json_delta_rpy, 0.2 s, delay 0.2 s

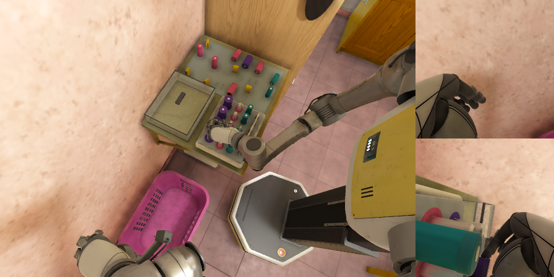R 511 -159 110, 36 -77 -52, 92 40 4, 21, tips 14 24 134, 17 75 135, 7 48 68, -11 47 60. L 579 346 380, 0 0 -100, -100 0 0, 104, tips 9 10 133, 25 -112 135, 6 -113 135, -11 -113 131. Base. Camera 426 245 950, 10 -36 -93, -93 -35 3

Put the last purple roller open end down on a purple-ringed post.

{"right": {"position": {"x": -0.4, "y": -13.4, "z": 13.9}, "rotation": {"roll": 1.3, "pitch": 0.5, "yaw": -1.4}, "grip": 0.30, "thumb": {"thumb_x": -0.1, "thumb_y": -2.4, "thumb_z": -0.1}, "index": {"index_x": 0.0, "index_y": 3.2, "index_z": 0.0}, "middle": {"middle_x": 0.0, "middle_y": -0.2, "middle_z": 5.5}, "ring": {"ring_x": 0.0, "ring_y": -2.4, "ring_z": 6.9}}}
